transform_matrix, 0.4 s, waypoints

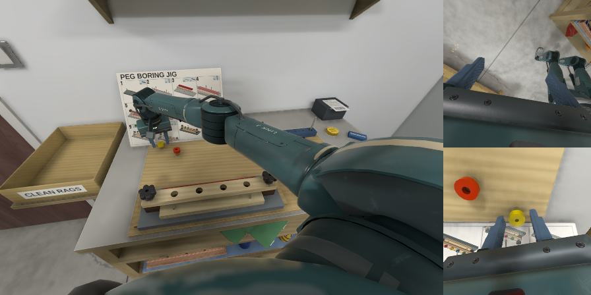R 677 -158 44, 16 -4 -99, 21 98 -1, 44. L 271 514 289, 0 0 -100, 0 -100 0, 110. Base. Head -36 42. Camera 97 -49 496, 60 -44 -67, -59 -81 0
right matrix: -0.964 0.207 0.165 0.677 0.203 0.978 -0.041 -0.158 -0.170 -0.007 -0.985 0.044; gripper: 0.044
left matrix: 1.000 0.000 0.000 0.271 0.000 -1.000 0.000 0.514 0.000 0.000 -1.000 0.289; gripper: 0.110
base: 0.000 0.000 0.000
head: -0.626 0.731

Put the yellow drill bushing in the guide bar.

right matrix: -0.964 0.207 0.165 0.677 0.203 0.978 -0.041 -0.158 -0.170 -0.006 -0.985 0.045; gripper: 0.000
